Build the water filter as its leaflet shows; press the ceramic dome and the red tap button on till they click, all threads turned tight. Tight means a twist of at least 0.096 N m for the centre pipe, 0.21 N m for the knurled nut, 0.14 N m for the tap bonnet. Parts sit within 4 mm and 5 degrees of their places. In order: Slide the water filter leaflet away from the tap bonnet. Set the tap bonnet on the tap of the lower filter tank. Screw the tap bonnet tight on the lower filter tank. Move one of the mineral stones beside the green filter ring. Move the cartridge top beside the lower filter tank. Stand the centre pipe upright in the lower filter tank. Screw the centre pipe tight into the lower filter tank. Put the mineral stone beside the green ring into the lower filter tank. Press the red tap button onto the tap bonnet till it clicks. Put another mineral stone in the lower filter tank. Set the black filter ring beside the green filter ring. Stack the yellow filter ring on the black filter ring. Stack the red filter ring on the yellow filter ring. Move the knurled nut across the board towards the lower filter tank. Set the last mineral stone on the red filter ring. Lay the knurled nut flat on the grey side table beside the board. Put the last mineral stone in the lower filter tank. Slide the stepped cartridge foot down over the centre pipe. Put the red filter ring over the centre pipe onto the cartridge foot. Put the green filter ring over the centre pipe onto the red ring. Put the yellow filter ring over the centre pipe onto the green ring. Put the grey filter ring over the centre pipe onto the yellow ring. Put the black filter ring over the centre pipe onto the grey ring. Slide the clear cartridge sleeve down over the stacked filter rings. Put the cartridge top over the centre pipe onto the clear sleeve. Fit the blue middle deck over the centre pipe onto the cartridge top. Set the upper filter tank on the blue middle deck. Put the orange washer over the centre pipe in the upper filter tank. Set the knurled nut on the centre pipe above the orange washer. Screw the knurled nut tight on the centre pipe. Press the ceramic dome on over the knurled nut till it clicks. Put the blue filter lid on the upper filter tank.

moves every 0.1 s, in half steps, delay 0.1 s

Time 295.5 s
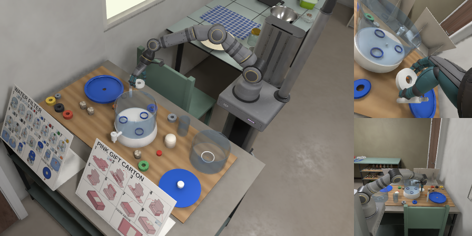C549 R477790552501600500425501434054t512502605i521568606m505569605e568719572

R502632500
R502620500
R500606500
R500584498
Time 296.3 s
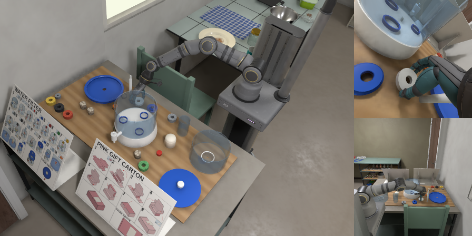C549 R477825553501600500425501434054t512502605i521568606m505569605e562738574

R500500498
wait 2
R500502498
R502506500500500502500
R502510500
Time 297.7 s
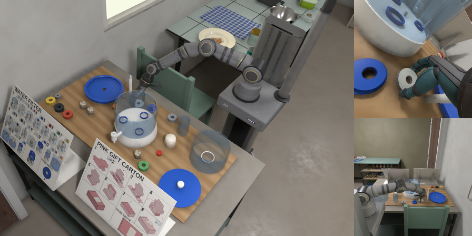C549 R477829552500600500425500434054t512502605i521568606m505569605e561741574

R500500500500502500500t500505501i499496500m500499500
Rt500501500i500500501m500499500
Rt500499500i500501500m500501500
R500496500t500499500i500502500m500502500
R500480498t500498500i500502499m500503500
R498458500t500497500i500503500m500503500
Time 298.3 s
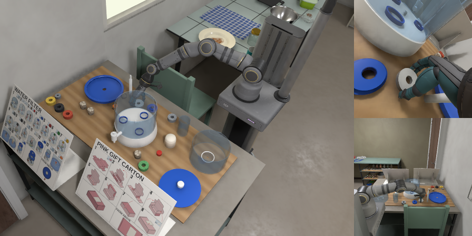C549 R477829552500600500424500435057t512500604i521570606m505570605e561741575

R493428509500504500500t500496500i500509500m500509500
R484406520500512500500t500498500
R473388531500520500500t501501500
R466378540500528500500t501503500
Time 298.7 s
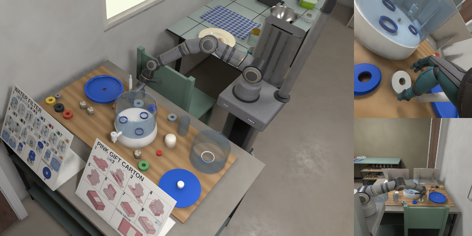C549 R476820554500600500423500436069t512496604i521578606m505578605e562735574

R461372547500532500500
R459372549500534500500t500501500
R461382547502532500500
R467396542502528500500
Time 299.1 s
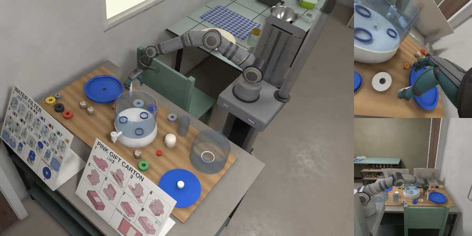C549 R472804560500600500415500447068t513499605i521579606m505579605e564726572

R474418533502522500500
R479438525500518500500
R488462514
hold
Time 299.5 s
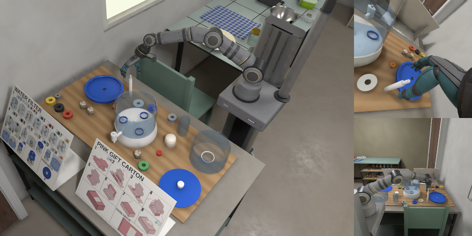C549 R466787567500600500408500461068t513499605i521579606m505580605e565723569

hold
hold
hold
R500512500t500503500m500497500
R500528500502500502500t500508500i499494499m500491500
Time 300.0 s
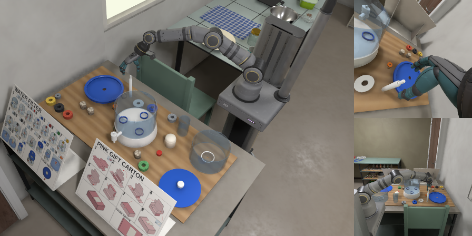C549 R466785568500600500407500463068t513499605i521579606m505580605e565723569

R500548500t500512500i499491499m500488500
R500562500t500512500i500490499m500488500
R500564500t500511500i500489500m500488500
R500560500t500509500i500489500m500495500
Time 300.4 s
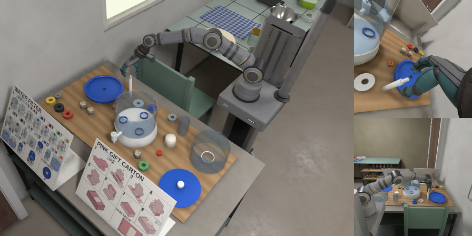C549 R465791568500600501407500463047t513510605i520571605m505568605e564724569

R500552500t500503500i500495500m500495500
R500546500t500503500i500496500
R500532500t500501500i500499500m500499500
Rt500506499i500497500m500498500
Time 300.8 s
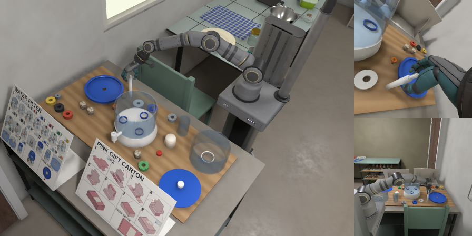C549 R465799568500600501407500463032t513517605i520562605m505561605e563728570

Rt500501500i500500501m501500500
Rt500505499i500498500m500497500
Rt500499500i500499500m501500500
Rm500501500
Rt500501500i500497500m500498500
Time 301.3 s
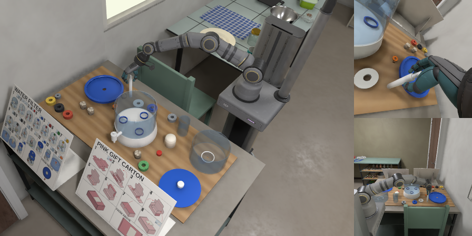C549 R465802568500600501407500463026t513520604i520559605m506559605e562730570

Rt500504500i500495500m500495500
Ri500495500
Rt500504500i500495500m500495500
Rt500503500i500495500m500495500
Rt500503500i500495500m500495500
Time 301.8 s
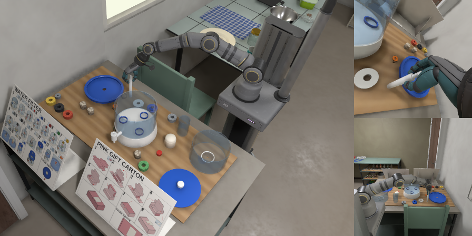C549 R465802568500600501407500463018t513523604i520554605m506555605e562729570

Rt500501500m500495500
Rt500498500i500500499m500495500
Rt500502499i500497499m500499499
Rt501510497i499495498m499498498
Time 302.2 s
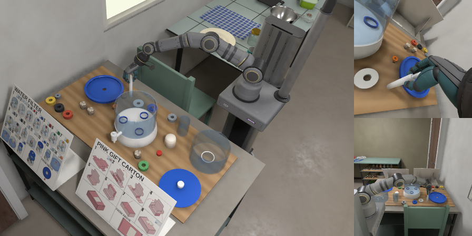C549 R465802568500600501407500463014t513523605i520550606m506549606e562729570

Rt501514496i499493498m499497498
hold
Rt501511497
Ri498493498m500496498
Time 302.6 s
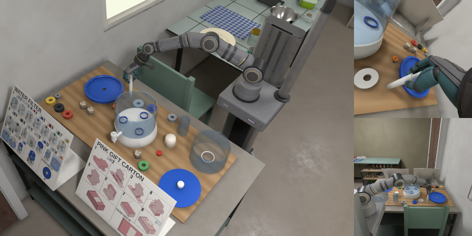C549 R465802568500600501407500463011t512526604i521550605m505549605e562729570

Rt502511497
Ri498492498
Rt502512497
Ri499492497
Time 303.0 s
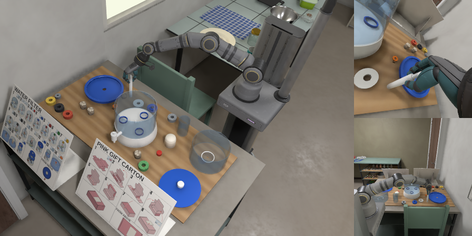C549 R465802568500600501407500463011t512526604i520550606m505548604e562729570

hold
R502496498t502513496i498492497m500496498
R502480498
R502456498t502514496i498491497
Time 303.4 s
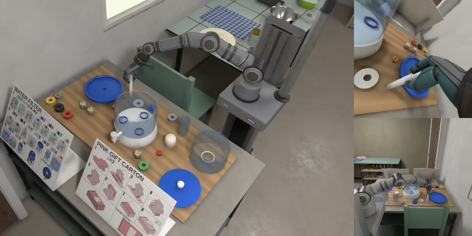C549 R466802568500600501407500463010t512526604i520550605m505548604e562729570

R501426492m500495498
R504404481500496500500
R507388457500492500500t502514495i498490496
R513384436500488500500
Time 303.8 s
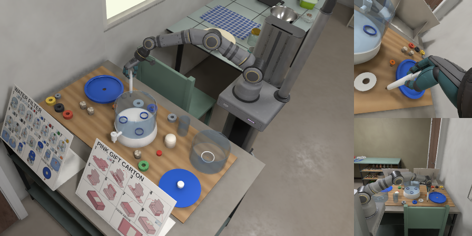C549 R466791567499600501407500463010t512526604i520550606m505549605e564725569

R517382419500484500500t502515495
R518384413500482500500
R518384411500482498500
R517384409500482498500
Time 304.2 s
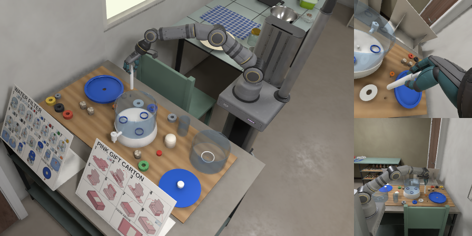C549 R468773555499600501411500455010t512526604i520549605m505548605e567715565

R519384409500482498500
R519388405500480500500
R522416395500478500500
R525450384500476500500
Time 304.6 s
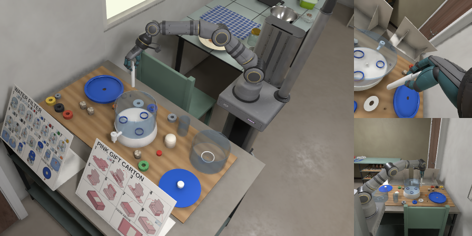C549 R470757543500600501415500448010t512526604i520549605m505548605e569710559

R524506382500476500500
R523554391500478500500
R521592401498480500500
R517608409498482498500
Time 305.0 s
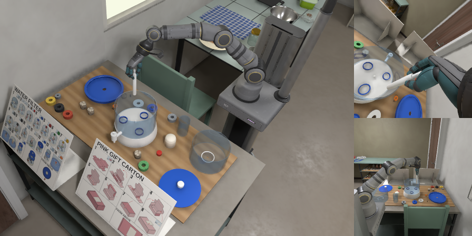C549 R474756523500600501423500436010t512526604i520549605m505548605e570709553

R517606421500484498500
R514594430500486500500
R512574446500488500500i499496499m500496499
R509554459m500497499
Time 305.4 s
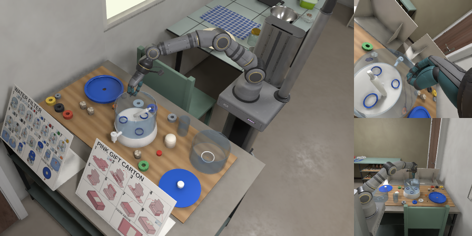C549 R476772511500600501429501430000t513536601i519543603m505544603e568711550

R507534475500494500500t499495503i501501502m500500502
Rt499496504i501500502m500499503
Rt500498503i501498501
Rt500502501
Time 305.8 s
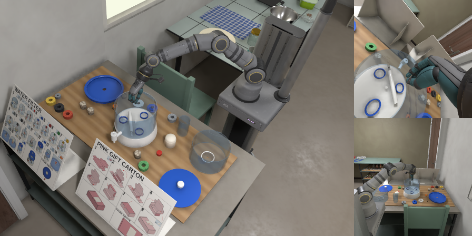C549 R477777507500600501431500428000t512533604i520544606m505543605e567713549

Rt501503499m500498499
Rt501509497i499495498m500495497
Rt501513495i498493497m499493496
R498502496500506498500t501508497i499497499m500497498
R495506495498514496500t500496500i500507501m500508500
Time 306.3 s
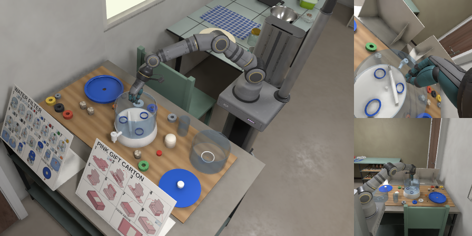C549 R477777507500600501431500428000t513536604i520541605m505541605e566713549

R493514489495524495500t500484501i500516501m501518501
R488522485493534493500t500482501i500516500m501518501
R486530484493540493500i500513500m500512501
R486536484493544491500m500505500
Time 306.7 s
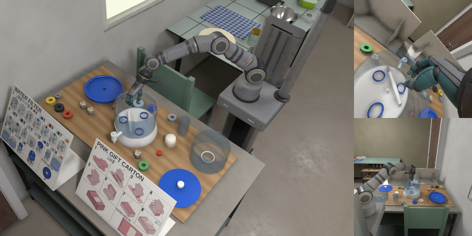C549 R476780505503600498422501437022t513522605i520556606m506558606e566714547

R486540484493546491500
R486542482493546491500
R484544482493546491500
R484548482493544491500
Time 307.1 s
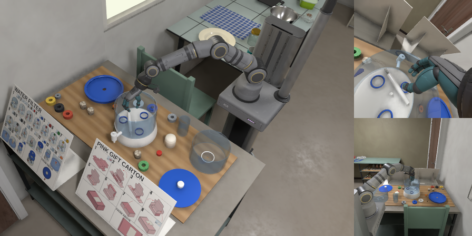C549 R474786502507599493410503458030t513518605i520560606m506560605e565716542

R486550484493542493500
R488552485493538493500
R493554489495530495500
R495554493
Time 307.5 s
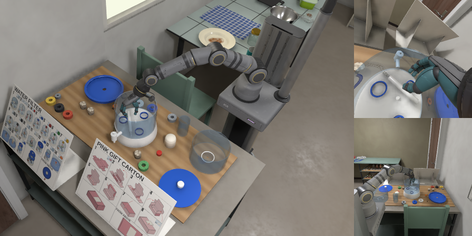C549 R472794500510599487403507478030t513518605i520560606m506560605e564720536

R498550496
R500544500
R500532500
hold
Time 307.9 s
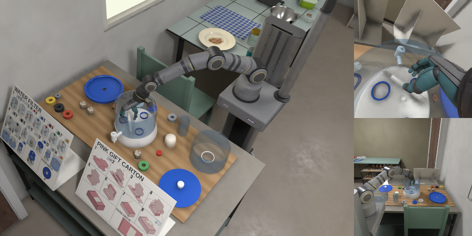C549 R471801499510598486402507484030t513518605i520560606m506560605e562725533

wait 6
R500498502
hold
hold
hold
R500512500498500500500
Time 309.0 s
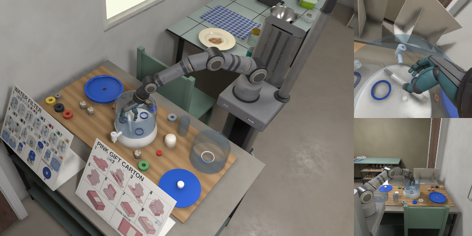C549 R471803499510598486402507484030t513518605i520560606m506560605e562726533

R500524500
R500538500
R500544500498500500500
R500548500
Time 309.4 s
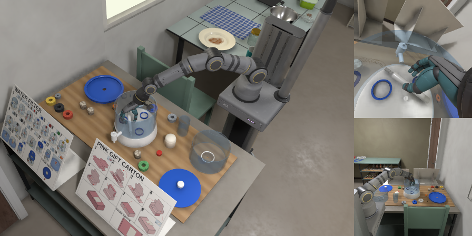C549 R471806499509598485402507484030t513518605i520560606m506560605e561727533

R500544498
R500532498
R500518498
hold
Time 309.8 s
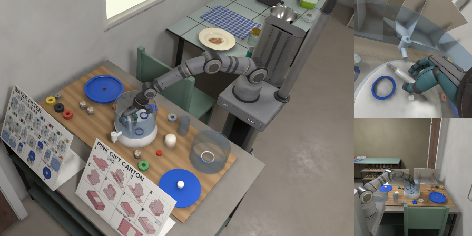C549 R471813499510598484402507484030t513518605i520560606m506560605e560731533

hold
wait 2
Rm499501500
hold
hold
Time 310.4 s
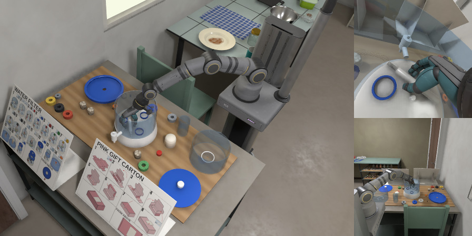C549 R471814499509598484402507484030t513518605i520560606m506560605e560732533

R500502502t500506500i500494500m500496500
hold
Ri500493500m500495500
Rt500505500i500493500m500495500
